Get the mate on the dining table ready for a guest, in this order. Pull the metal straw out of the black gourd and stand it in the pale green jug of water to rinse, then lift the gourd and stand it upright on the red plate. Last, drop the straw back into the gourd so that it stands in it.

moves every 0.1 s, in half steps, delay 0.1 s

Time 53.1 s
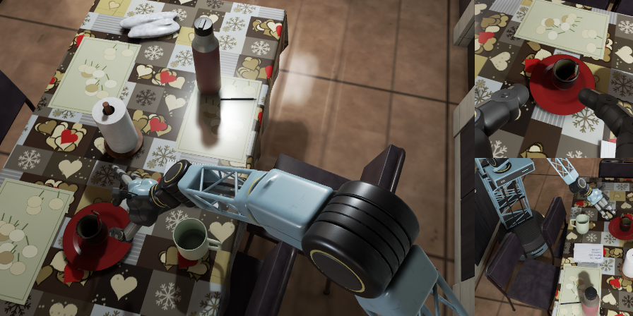C562 R423752338427568496495500600060t500457676i530625657m500540678r470623659e542629288

hold
hold
hold
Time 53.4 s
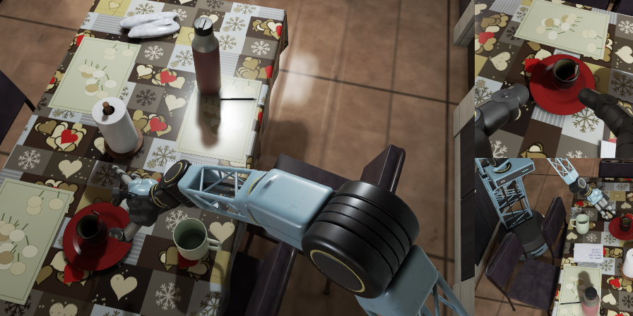C562 R423752338427568496495500600060t500457676i530625657m500540678r470623659e542629288

done
